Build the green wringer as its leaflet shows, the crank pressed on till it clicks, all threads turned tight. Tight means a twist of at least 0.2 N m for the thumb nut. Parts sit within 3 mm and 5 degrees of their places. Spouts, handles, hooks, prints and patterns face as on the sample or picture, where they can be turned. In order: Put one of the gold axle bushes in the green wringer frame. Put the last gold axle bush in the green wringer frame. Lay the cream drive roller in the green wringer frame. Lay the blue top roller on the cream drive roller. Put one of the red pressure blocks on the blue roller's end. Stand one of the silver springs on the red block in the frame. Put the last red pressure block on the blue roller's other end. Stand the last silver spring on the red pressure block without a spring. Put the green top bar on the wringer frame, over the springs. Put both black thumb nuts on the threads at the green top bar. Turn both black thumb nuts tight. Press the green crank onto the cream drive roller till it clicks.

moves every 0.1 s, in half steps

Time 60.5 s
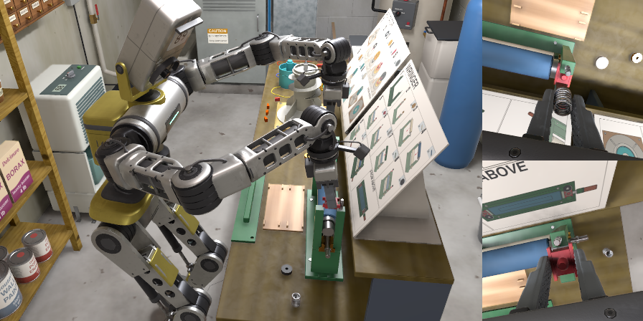C535 R550675460521598498489500401028e477638428 L559667540500600500511500599021e515630594

R500544500
R500546500
R500544500
R500538500e497512495
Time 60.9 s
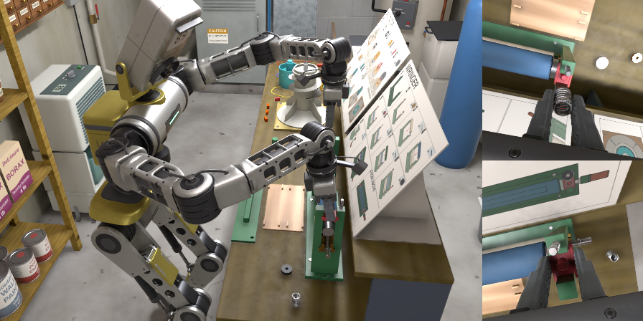C535 R551684460521598498490500401028e477643427 L559667540500600500511500599021e515630594

R498526499e499502497
R500514500e497504497
hold
R500502500
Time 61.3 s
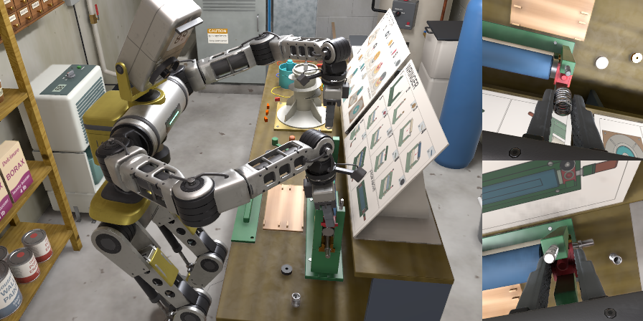C535 R551689460521598498489500401028e477644426 L559667540500600500512500599021e515630594

hold
hold
R500502500500500500510 L500508500
R500502500500500500507 L499520502
R500498500 L499534502
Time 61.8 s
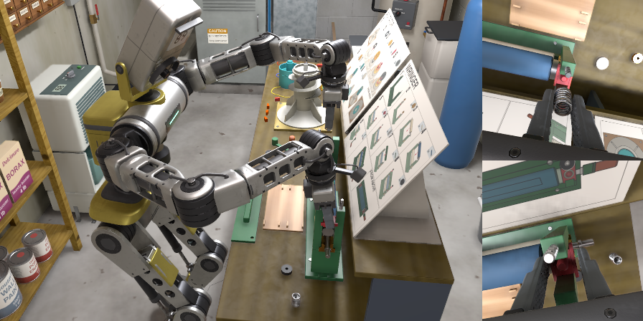C535 R550689460521598498489500401036e477644426 L559668540500600500512500599021e515631595

R500490500 L499544502
R500472500 L499546502
R498456499 L500544500
R494442498 L500540500
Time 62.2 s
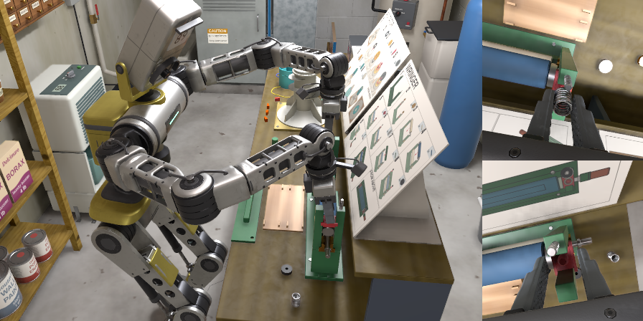C535 R550684460521598498489500401035e477642426 L559678540500600500512500599021e516636597

R489438494499502502500 L500538500
R470450484501506503500 L500526500
R447470470503510503500 L500514500
R425500452504514506500e440500447 L498504499
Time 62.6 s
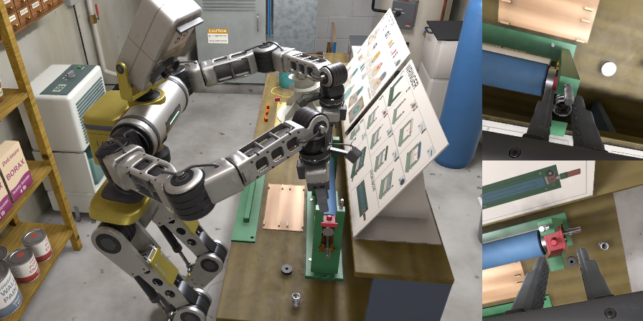C535 R546674458520598498486500401035e473638423 L559684540500600500511500599021e517639598

R411524444504520508500
R417552439505528510500 L500502500
R433572440506534513500
R462594450506540515500
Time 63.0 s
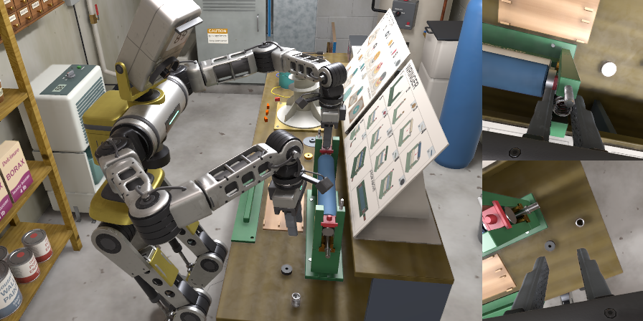C535 R527683444513599498466503406035e458643412 L559684540500600500511500599021e517639598

R488608460506546515500
R508618469504548514500e508538501
R521620475503546509500e520536509
R522610484502540507500e523534512
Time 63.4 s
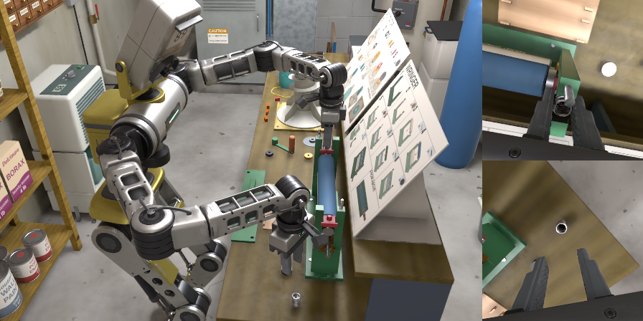C535 R526704437504600499439502421035e458651411 L559684540500600500511500599021e517638598

R516594489501534504500e520530511
R511564493501524503500
R508536496500514500500
R504516499500506500500
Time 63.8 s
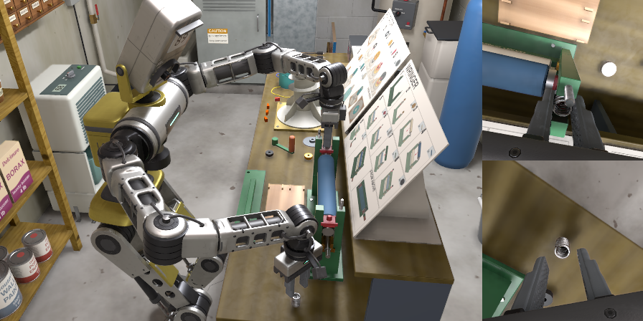C535 R530722435500600500422500437035e462656413 L559684540500600500511500599021e516640598

R500506500500502500500
hold
hold
R500508500500500500509
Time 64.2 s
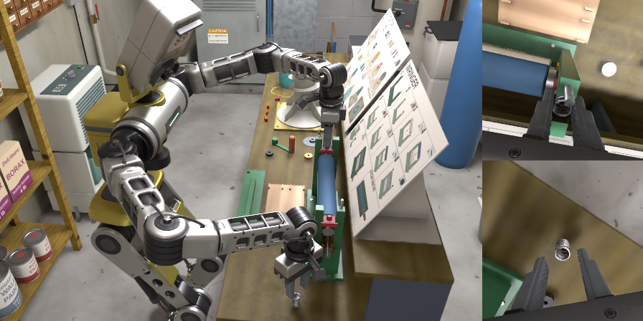C535 R530723435500600500422500438035e462657413 L559684540500600500511500599021e516639598

R500518500
R500532500
R500540500
R498536499
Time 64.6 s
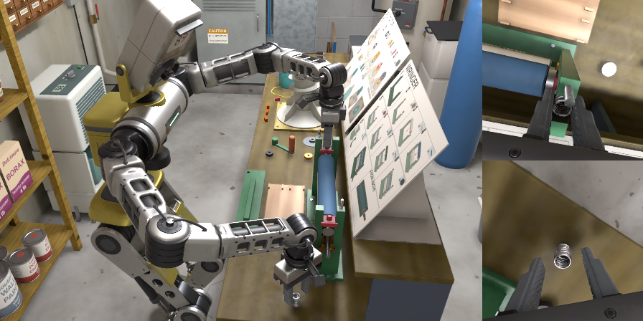C535 R530729435500600500422500438044e462659414 L559684540500600500511500599021e516639598

R500522500
R499510502
hold
R500500500
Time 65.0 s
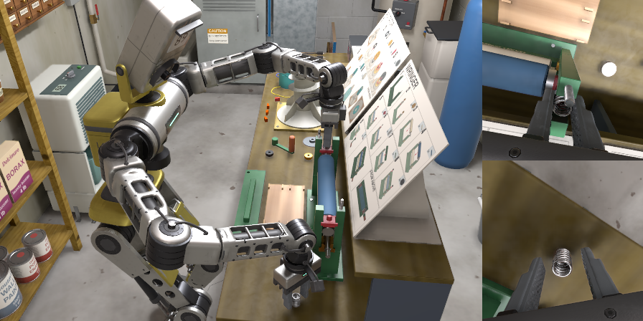C535 R529732435500600500422500438044e462661414 L559684540500600500511500599021e516639598

hold
R500500500500500500474 L500502500500498500525
hold
hold
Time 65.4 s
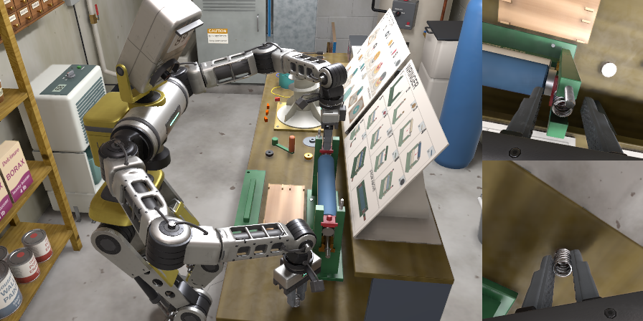C535 R529732435500600500422500438021e462661414 L559685540500600500511500599046e516640598

hold
L500498500
R502498501 L500492500
R502492501 L498486499
R502474501500498500500 L483476501500498500500
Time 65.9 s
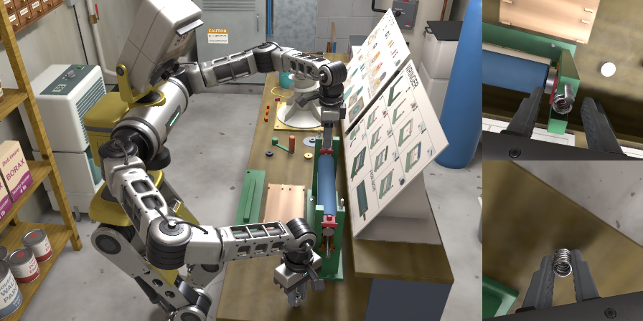C535 R530731435500600500422500437021e462660414 L558683540500600500510500599046e516639598

R503454503500496500500 L462472500498492499500
R510424509500490500500 L430482500494478500500
R515400513500484500500e511460506 L404502498491464503500
R521380519500478500500e519448513 L388534495487446506500
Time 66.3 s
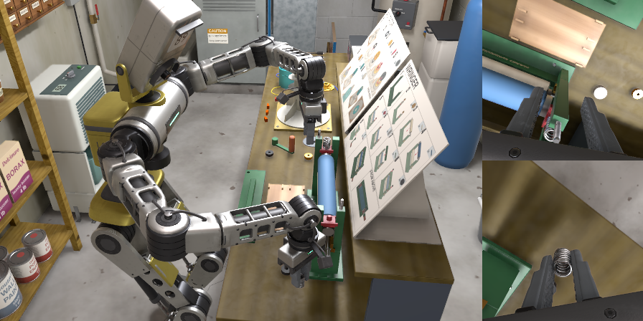C535 R532713437500600500428500431021e463655414 L542681540500600495490505599046e514637606

R525372525500474500500 L385564490487430508500
R530370531499468502500 L392588488486418512500
R535372535499464502500 L400600484487410515500e492536537
R542382545500458500500 L405608482487404519500e496540524
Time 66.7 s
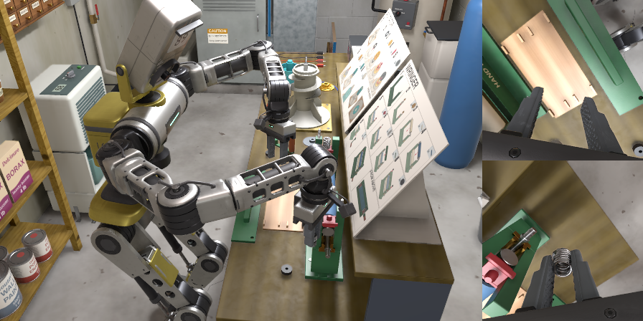C535 R539685444500600500447500415021e470643420 L519700537498599484434511574046e512645617

R547394555500452500500 L409610481487404519500e499544510
R547414564500450500500 L420602482489412520500
R542434564500450500500 L431586486491424520500
R532458550500462500500 L451560488495444515500
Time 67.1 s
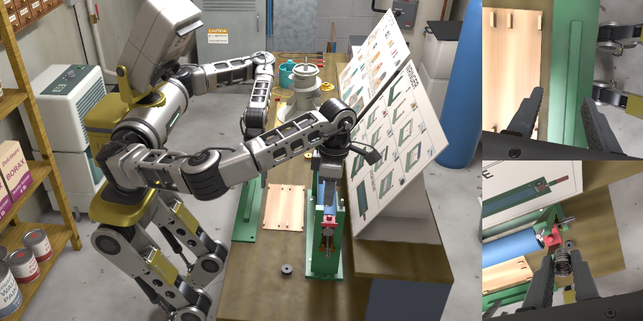C535 R547669456500600500478500403021e482635435 L504718534497597476404504527046e512655618

R519480533498476499500 L471538493497464510500
R510494516501488498500 L487516496
L496504501499494502500
R501502498500500500500 L500500500
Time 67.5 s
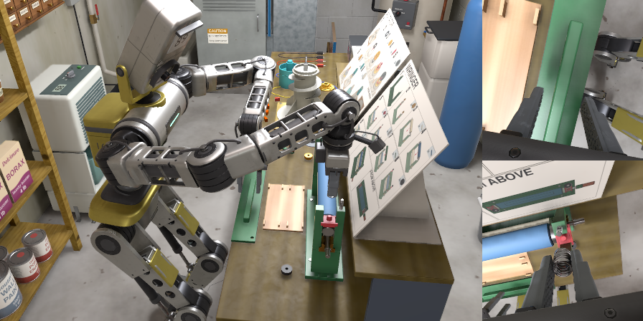C535 R550666461500600500489500401021e484633440 L500723533497597474401500511046e512658617

L500500500500500500500
L500502500
R500506500e498496493 L502508501
R500514500 L502518501
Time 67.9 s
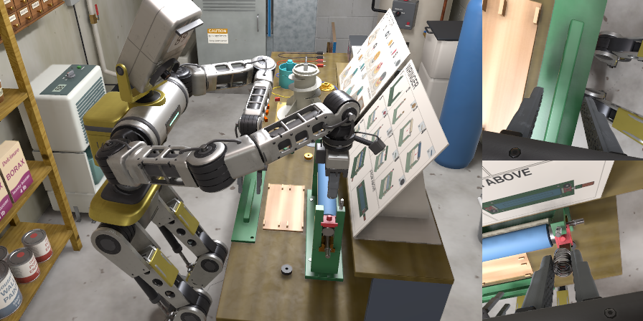C535 R550667461500600500489500401021e484633440 L500724533497597474401500511046e512659617

R500526500 L503532499
R499538497 L500542500
R499540497 L500534500
R500536500 L500522500
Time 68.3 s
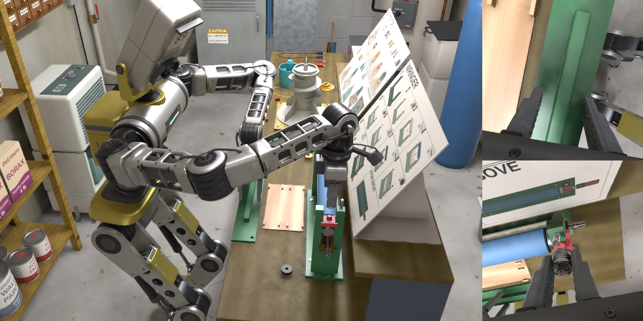C535 R550675460500600500489500401021e484636437 L500732533497597475401500511046e512662616

R500536500 L500512500
R500536500
R500534500
R500528500
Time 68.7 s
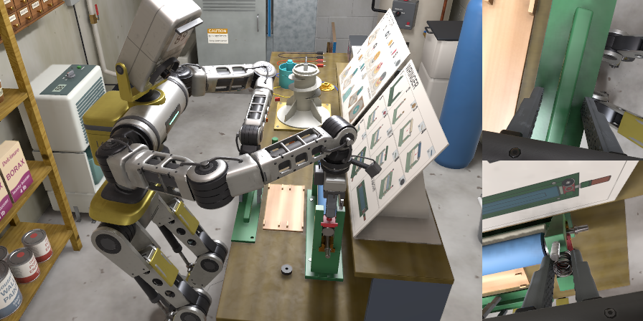C535 R550682460500600500489500401021e484640436 L500733533497597475401500511046e512663616

R500520500
R500512500
hold
hold
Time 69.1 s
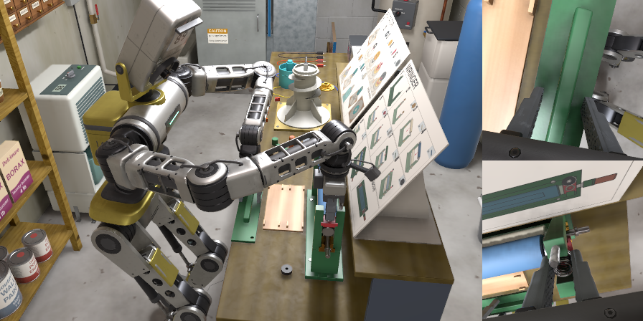C535 R550684460500600500489500401021e484642435 L500733533497597474401500511046e512663616

R500502500500500500525 L500500500500500500460
L500500500500500500460
L500500500500500500463
hold
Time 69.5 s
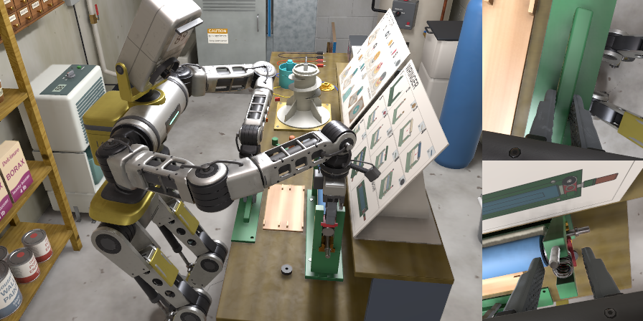C535 R550685460500600500489500401046e484642435 L500733533497597474401500511018e512663616

R500496500 L500498500
R500492500 L500496500
R498478499500502500500 L501484498
R492460498500508500500 L501464496
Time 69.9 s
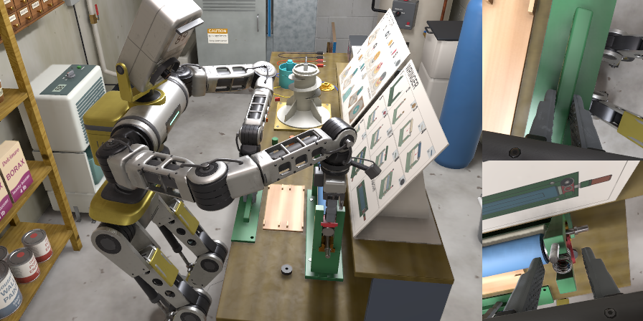C535 R550683460500600500488500401046e484641435 L500733533497597475401499511018e512663616

R484440484500516500500e489468494 L502434486
R472428463500524500500e476462482 L504406476
R462432435500528500500e464468467 L506380468
R458448410500528500500 L512374462
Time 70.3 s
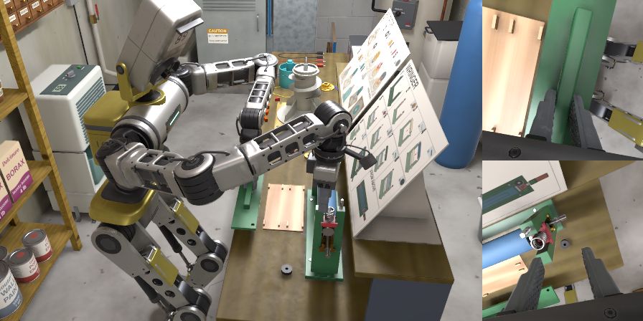C535 R545669453500600500473500404046e479634431 L501716529496597476401499511018e514654613

R458462390500524500500 L519376456
R464474379500518500500 L528382452e507442465
R472482381500512500500 L536386453e505446459
R479486392500510500500 L547390454e502450461
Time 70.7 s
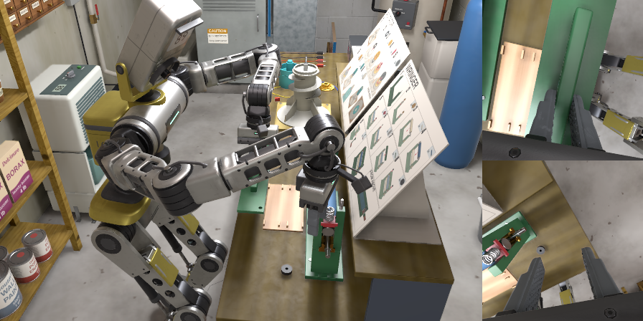C535 R537662425500600500458501409046e470633422 L508690518496597476401499511018e516643604

R486490415 L557396454e501456458
R491494444497504501500 L567402455e499458451
R495498471 L576412455e498464447
R497498491 L585422458e497470444
